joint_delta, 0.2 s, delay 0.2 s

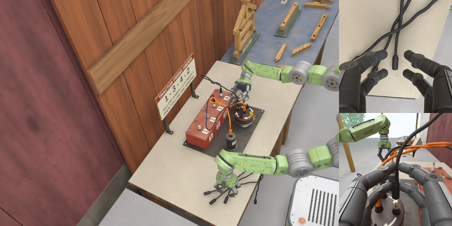R joints 16 27 37 16 136 -134 38, 600 -94 180, 0 100 -2, 100 0 1, 2, tips 19 -6 148, 18 12 148, -18 12 146, -18 -12 146. L joints 23 4 55 50 55 -141 28, 520 382 55, 0 0 -100, -100 6 0, 26, tips 19 21 147, 18 -21 147, -18 -21 147, -18 21 147. Torso joints 685. Base. Camera 271 1082 1423, 38 -57 -73, -90 -39 -16

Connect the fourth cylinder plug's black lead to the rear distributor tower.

R501511476500497501470498t500531478i500456469m500462474r500540473 L500500500500500500500501t500501500i500500500m500500500r500500500 B500500500
